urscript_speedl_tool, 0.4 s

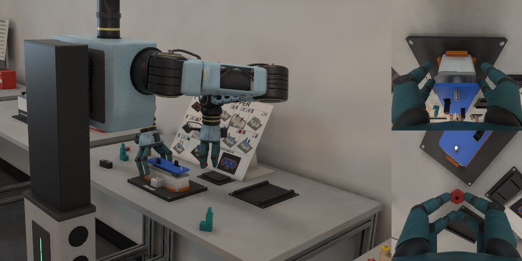R 62 491 1505, 0 100 -1, 17 1 98, 19, tips 19 -17 130, 19 19 130, -19 5 126, -19 -5 126. L -120 554 1620, 23 94 -25, 73 0 68, 85, tips 18 51 131, 19 -51 131, -19 -51 131, -19 51 131. Base. Camera 1422, 1 25 97, 100 -4 0

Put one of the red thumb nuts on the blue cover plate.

speedl(in_tool([0.114, 0.024, 0.008, 0.01, 0.00, -0.59]), a=5) # right
rq_move(246) # right
set_thumb([0.000, 0.000, 0.000]) # right
set_index([0.000, 0.002, 0.001]) # right
set_middle([0.000, 0.003, 0.002]) # right
set_ring([0.000, -0.006, 0.004]) # right
speedl(in_tool([0.001, 0.000, 0.000, 0.00, 0.00, 0.00]), a=5) # left
rq_move(59) # left
set_thumb([0.000, 0.000, 0.000]) # left
set_index([0.000, 0.000, 0.000]) # left
set_middle([0.000, 0.000, 0.000]) # left
set_ring([0.000, 0.000, 0.000]) # left
set_base([0.000, 0.000, 0.000])
